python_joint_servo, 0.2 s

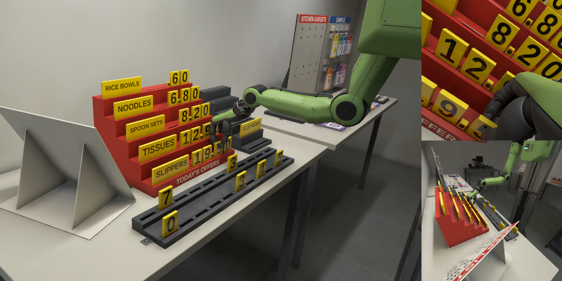R joints 10 1 81 -51 5, 557 -168 78, 5 3 -100, 100 -7 5, 5, tips 15 36 124, 24 57 125, 7 56 126, -10 43 55. Torso joints 859. Base. Camera -17 798 526, 50 -79 -36, -83 -55 7
arm.servo_j([0.175, 0.026, 1.412, -0.896, 0.086])
arm.gripper.move(0.005)
arm.move_thumb(0.015, 0.036, 0.124)
arm.move_index(0.024, 0.057, 0.125)
arm.move_middle(0.007, 0.056, 0.126)
arm.move_ring(-0.010, 0.043, 0.055)
torso.move(0.859)
base.move(0.000, 0.000, 0.000)

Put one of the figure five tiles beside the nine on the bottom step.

arm.gripper.move(0.010)
arm.move_thumb(0.015, 0.033, 0.124)
arm.move_index(0.024, 0.061, 0.125)
arm.move_middle(0.007, 0.060, 0.126)
arm.move_ring(-0.010, 0.042, 0.056)
base.move(0.000, 0.000, -0.001)
